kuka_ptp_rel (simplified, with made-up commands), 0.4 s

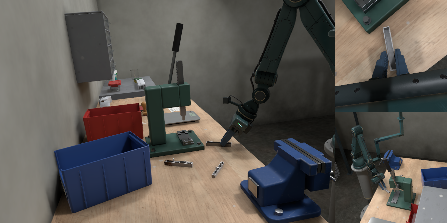R joints -9 26 141 -5 -23 -9, 403 86 20, 56 17 -81, 30 -95 0, 17. Camera 12 929 418, 58 -76 -28, -81 -58 -9

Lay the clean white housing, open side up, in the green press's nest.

PTP_REL {A1 -0.72, A2 -2.21, A3 0.04, A4 1.45, A5 2.11, A6 2.83}
GRIP(9.7)
